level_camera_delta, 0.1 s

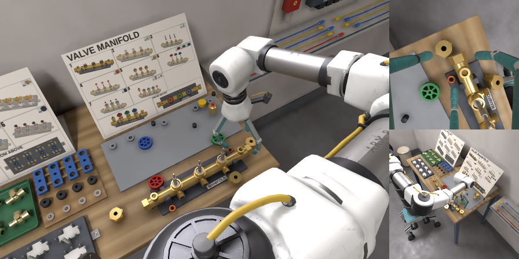R 126 704 459, 20 98 -3, -39 5 -92, 85, tips 0 -50 199, 42 24 199, -42 24 199. Base. Camera 769, -3 81 59, 100 3 0

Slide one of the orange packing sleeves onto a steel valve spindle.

R505507502500500499505t500499500i502502500m497502500 B500500500
